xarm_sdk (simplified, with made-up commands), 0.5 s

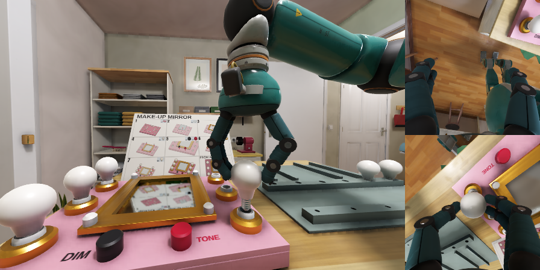R 359 -167 116, -1 0 -100, 74 67 -1, 40, tips 0 -29 145, 12 29 146, -12 29 146. L 320 301 218, 0 0 -100, 0 -100 0, 126, tips 0 75 145, 12 -74 147, -12 -74 147. Base. Head -20 2. Camera 186 -31 177, 94 -34 -3, -34 -94 0
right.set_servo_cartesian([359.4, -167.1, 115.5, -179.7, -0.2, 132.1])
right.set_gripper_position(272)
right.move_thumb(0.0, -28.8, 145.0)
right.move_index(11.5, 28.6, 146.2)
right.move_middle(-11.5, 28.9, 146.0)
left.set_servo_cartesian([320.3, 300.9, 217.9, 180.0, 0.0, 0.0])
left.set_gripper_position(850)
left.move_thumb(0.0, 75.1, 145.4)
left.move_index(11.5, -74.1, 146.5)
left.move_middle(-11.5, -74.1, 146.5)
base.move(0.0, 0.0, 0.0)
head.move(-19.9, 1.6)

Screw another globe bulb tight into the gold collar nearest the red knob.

right.set_servo_cartesian([359.5, -167.1, 104.9, -179.7, -0.2, 132.1])
right.set_gripper_position(171)
right.move_thumb(0.0, -17.2, 142.1)
right.move_index(11.5, 19.1, 144.4)
right.move_middle(-11.5, 20.9, 144.4)
left.set_servo_cartesian([320.2, 300.9, 217.9, 180.0, 0.0, 0.0])
base.move(-0.1, -0.1, 0.0)
